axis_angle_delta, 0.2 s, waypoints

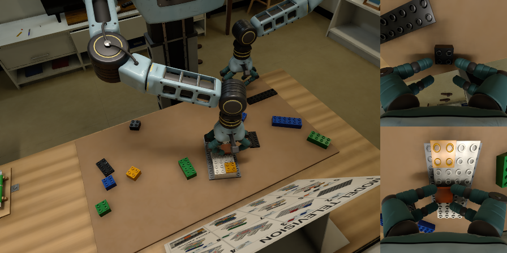R 491 -42 43, -1 0 -100, -31 -95 0, 20, tips 19 -17 109, 19 18 110, -19 18 109, -19 -18 109. L 220 155 27, 0 0 -100, -28 -96 0, 33, tips 19 25 109, 19 -25 109, -19 -25 109, -19 25 109. Base. Camera 879 -294 682, -62 22 -75, 39 92 -5

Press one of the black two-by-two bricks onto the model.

right position: 0.0 0.0 -0.5; gripper: 0.5; thumb: 0.0 0.7 -0.4; index: 0.0 -1.1 -0.6; middle: 0.0 -1.0 -0.6; ring: 0.0 0.9 -0.5
left position: 0.2 0.0 -0.6; rotation: 0.29 -0.93 -0.23 0.1; gripper: 3.2; thumb: 0.0 0.0 0.0; index: 0.0 0.0 0.0; middle: 0.0 -0.1 0.0; ring: 0.0 0.0 0.0
